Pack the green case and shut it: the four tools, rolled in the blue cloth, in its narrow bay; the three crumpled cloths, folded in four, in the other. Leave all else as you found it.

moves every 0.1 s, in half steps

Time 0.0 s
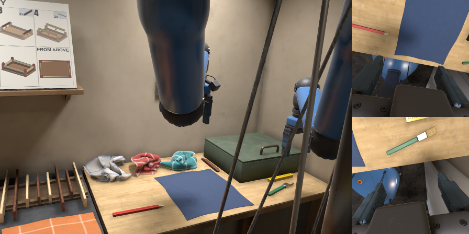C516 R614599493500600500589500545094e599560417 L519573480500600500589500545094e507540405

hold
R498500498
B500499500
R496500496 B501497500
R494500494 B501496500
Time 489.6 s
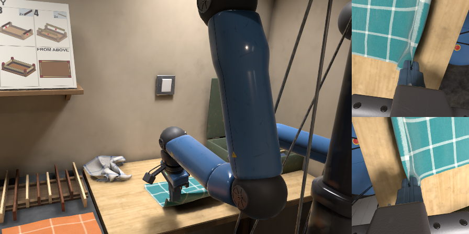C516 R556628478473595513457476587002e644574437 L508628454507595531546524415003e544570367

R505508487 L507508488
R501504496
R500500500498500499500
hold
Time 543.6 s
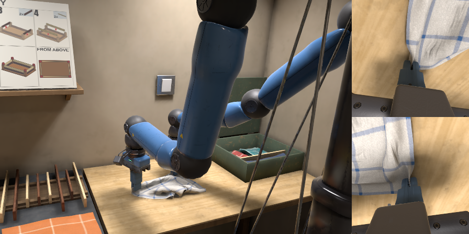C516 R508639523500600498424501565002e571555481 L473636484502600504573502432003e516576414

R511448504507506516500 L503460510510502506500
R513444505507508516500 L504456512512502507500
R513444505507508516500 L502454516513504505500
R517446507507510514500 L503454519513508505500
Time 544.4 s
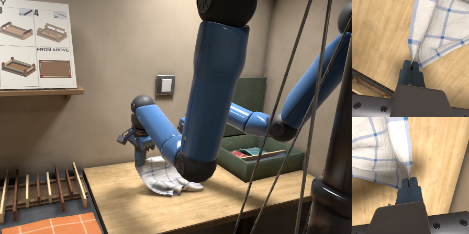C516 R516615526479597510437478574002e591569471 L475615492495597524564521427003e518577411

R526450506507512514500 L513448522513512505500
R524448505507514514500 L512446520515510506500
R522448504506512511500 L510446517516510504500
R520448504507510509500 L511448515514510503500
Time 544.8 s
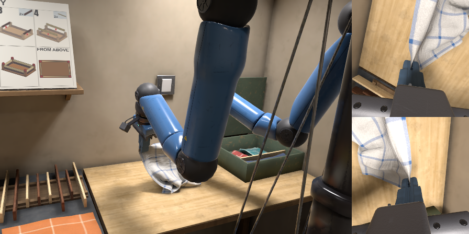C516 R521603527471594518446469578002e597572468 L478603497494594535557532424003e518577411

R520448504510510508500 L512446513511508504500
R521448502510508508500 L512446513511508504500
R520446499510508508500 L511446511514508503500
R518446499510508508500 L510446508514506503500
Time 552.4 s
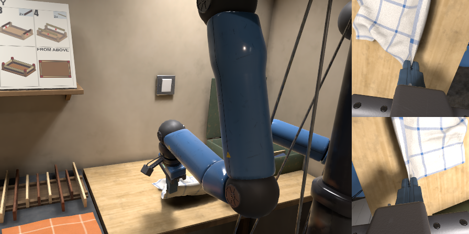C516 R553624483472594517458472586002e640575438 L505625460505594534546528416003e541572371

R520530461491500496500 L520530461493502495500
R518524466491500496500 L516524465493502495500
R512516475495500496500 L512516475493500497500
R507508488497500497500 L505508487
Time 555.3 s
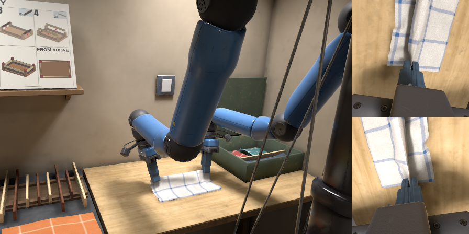C516 R538634516499596471455525586002e594569476 L490634493529595487541475412003e509571430

R492524514494500498500 L492526514494500498500
R498512506 L495512507
L499502502
R503500499
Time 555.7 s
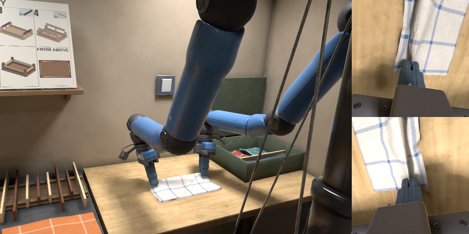C516 R537637518500595469455528585002e591566480 L489638495530594485541473413003e507569434

hold
hold
hold
R500500500500500500521 L500500500500500500521
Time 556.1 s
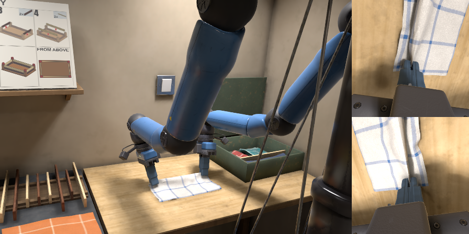C516 R537637518500595469455528585002e591566480 L489637495530594485541473413003e507569434

hold
hold
hold
hold
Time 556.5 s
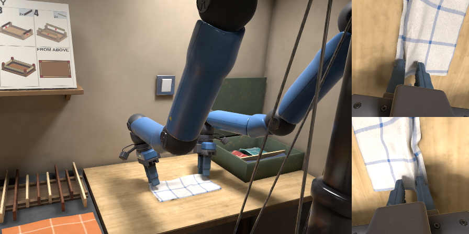C516 R537637518500595469455528585023e591566480 L489637495530594485541473413024e507569434

hold
R499492502 L497492501
R500480506 L495480502
R500466511 L490466504
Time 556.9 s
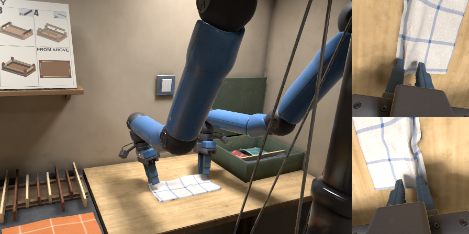C516 R537636519500595469455528585023e591566480 L488635495530594485541473413024e507569434

R500454515 L484454507
R498458510500504500503 L484458507
R494476500503512497500 L489476506501498503500
R490488492506518496505 L490488504502494505503
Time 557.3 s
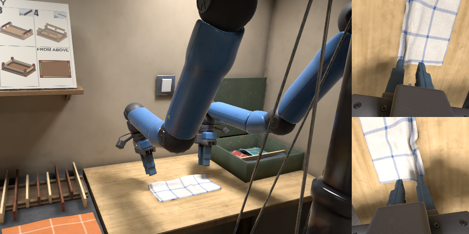C516 R536628521499595470459527587023e591566480 L485628497530594486542474413024e506568435

R486488486509526495500 L490490503502494505500
R485488483511530494508 L490490503505494504504
R485488483513532494500 L488490504506492507500
R487490484512532496500 L486490503505490509500
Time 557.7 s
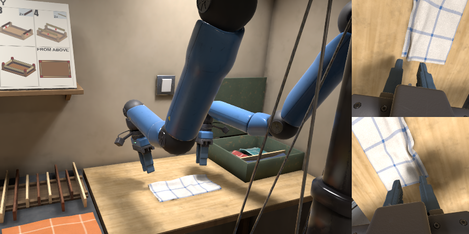C516 R533625518498598479480521596032e592568475 L483625498526596490547478415028e506569433

R487492484510532496500 L485488505506490507500
R487494484511532494505 L485488505508490507503
R485494483511530494500 L483490504507490509500
R485496483509530495500 L483492504505490509500
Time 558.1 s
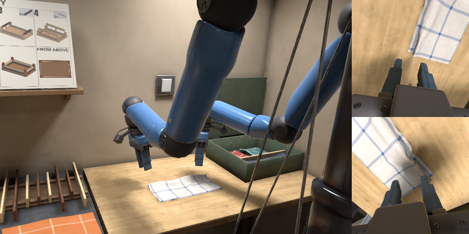C516 R530623514498599488505512599037e593570471 L479623499520598497555486418031e507570431

R487500484506532496500 L483492504505490509500
R486500481505534498505 L484492502506490507504
R486500481503534497500 L484494502506488507500
R485500483503534499500 L484496502505488504500
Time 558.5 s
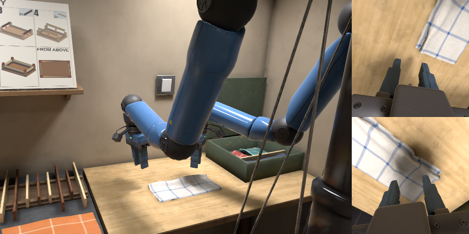C516 R527624510498600493531508595042e593571468 L476622499515599503563493422035e507571429

R485500483503532499500 L485496500506488502500
R486502481501532498505 L485496500506486502504
R486502481501534498500 L485496500504486500500
R485502483503534497500 L485496500504488500500
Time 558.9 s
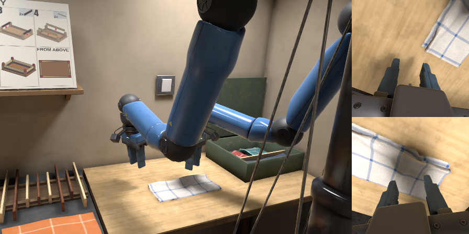C516 R523624506498600495554506584047e592571467 L472621500513599508570496429039e507571428

R485502483503534497500 L485498500506486500500
R485504483503534499504 L486498499506486500503
R486504481503532499500 L486498499504488501500
R488506482503534499500 L487498499504488501500
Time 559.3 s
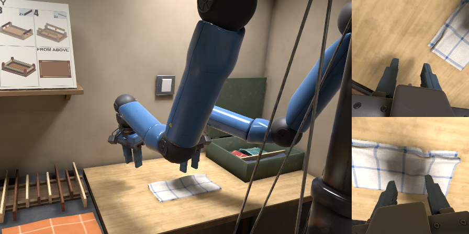C516 R520625502499600498574502567051e590571465 L469620500512598513577499436042e507572426

R485508483503534499500 L492498499504490500500
R487508484501530498503 L492498499503492499500
R490506487501524498500 L492500499502494501500
R495504491501514498500 L494500500502496501503
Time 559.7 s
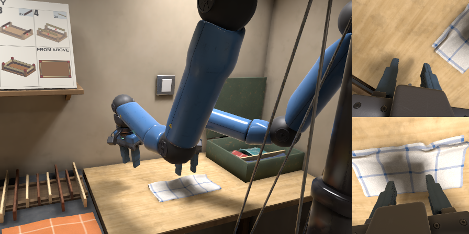C516 R517627499500600499588501548054e589570464 L467620499511598516581501442042e506572425

R499502497500506500500
hold
L500498500
hold
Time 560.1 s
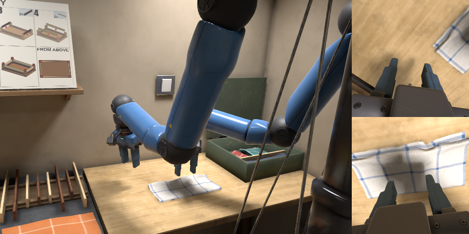C516 R517627499500600499589501545054e589570464 L466620499511598517582501442045e506572425

hold
hold
R501510498
R501520498
R501530498
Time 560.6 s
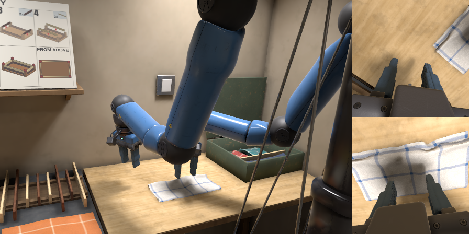C516 R517630498500600499589501546054e589570464 L466620499511598517582501442045e506572425

R501538498
R500540500
R500540500
R500532500
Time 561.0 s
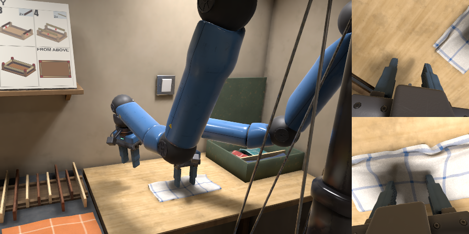C516 R517639498500600499589500546054e588570464 L466620499511598517582501442045e506572425

R500524500
R500512500
hold
R501504498500500500493 L500500500500498500500
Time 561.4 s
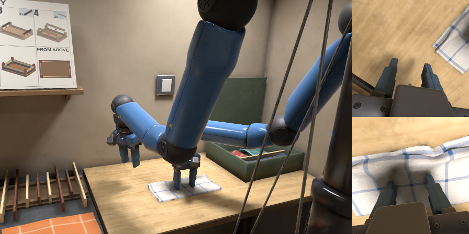C516 R517641498500600500589500546054e588570464 L466620499511598517582501442045e506572425

hold
hold
L500500500
hold
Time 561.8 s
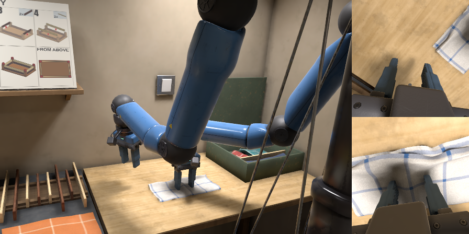C516 R517641498500600500589500546047e588570464 L466620499510598517582501443045e506572425

hold
R501504498500500500492
hold
hold
hold
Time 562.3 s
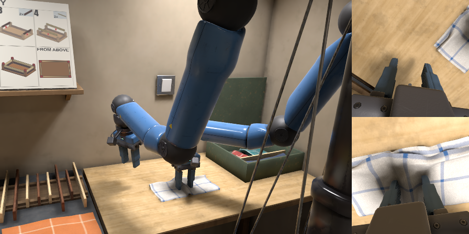C516 R517641498500600500589500546040e588570464 L466620499510598517582501443045e506572425

R501504498498500499493
hold
hold
hold
R503504499500500500493
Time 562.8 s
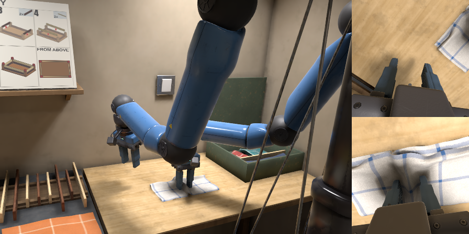C516 R517641498500600500589500546033e588570464 L466620499510598517582501443045e506572425

hold
hold
hold
R501504498500500500493
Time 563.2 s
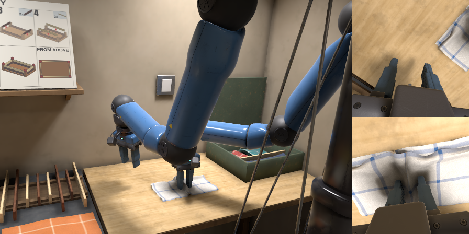C516 R517641498500600500589500546021e588570464 L466620499510598517582501443045e506572425

hold
hold
hold
R503504499498500499494
hold
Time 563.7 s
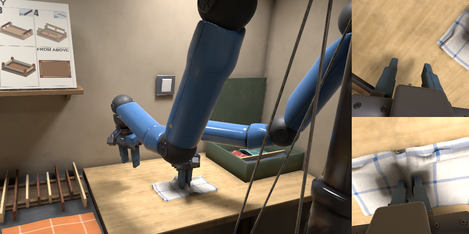C516 R517641498500600500589500546015e588570464 L466620499510598517582501443045e506572425

hold
hold
R503504499500500500492
hold
R503504499500500500503
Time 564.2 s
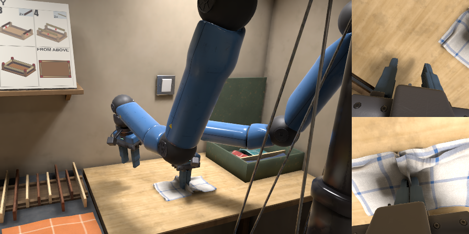C516 R517641498499600500589501546006e588570464 L466620499510598517582501443045e506572425

hold
R503504499498500499495
hold
hold
hold
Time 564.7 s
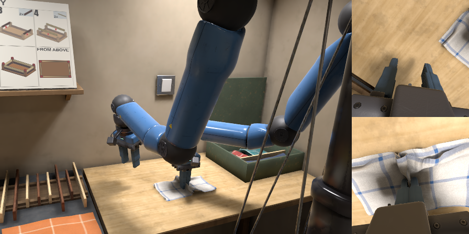C516 R517641498499600499589501546003e588570464 L466620499510598517582501443045e506572425

hold
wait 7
R502496501
R502486501
R499476502
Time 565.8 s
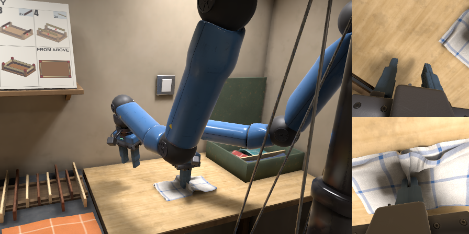C516 R517640498500600499589501546003e588570464 L466620499510598517582501443045e506572425

R499470502
R502468501
R502468501
R501472503
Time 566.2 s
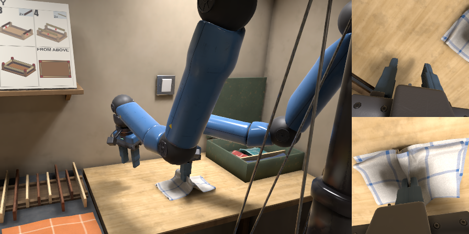C516 R517633499500600499589501546003e589570464 L466620499510598517582501443045e506572425

R501480503
R500490500
hold
hold
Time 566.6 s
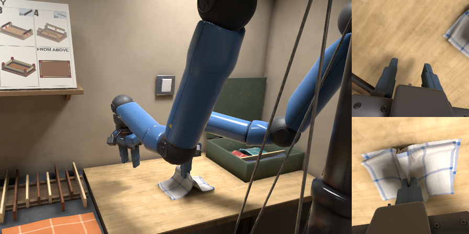C516 R517630499500600499589501546003e589570464 L466620499510598517582501443045e506572425

hold
hold
R501480503501502503500
R502460505504504506500
R505444509503508508500
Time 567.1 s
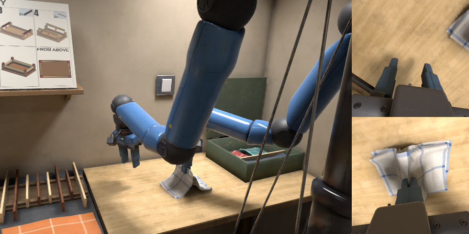C516 R517624500497600501590503544003e590571463 L466620499511598517582501443045e506572425

R508434512504510510500
R509436514506514511500
R512444518506518511500
R516448524506520511500
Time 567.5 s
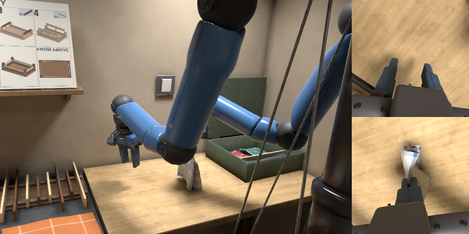C516 R520610504488599506594509533003e594572463 L466620499511598517582501443045e506572425

R519452527506522511500
R522454530508524512500
R523458533508524512500
R525464534506524511500
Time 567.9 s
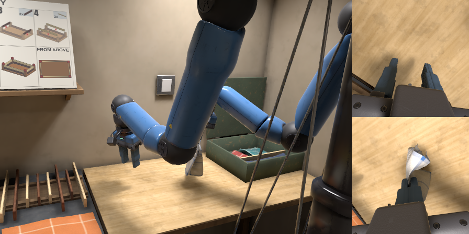C516 R525601511481597514597517516003e598574462 L466620499511598517582501443045e506572425

R527468535506524511500
R527472535504526510500
R529474535503526510500
R528474537503526508500
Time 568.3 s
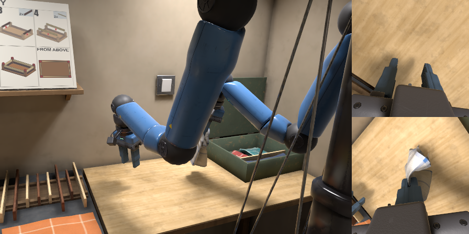C516 R531594519477595522597524497003e601574463 L466620499511598517582501443045e506572425

R530474538503526508500
R531476540501526509500
R533478541501526509500
R532480543503526508500
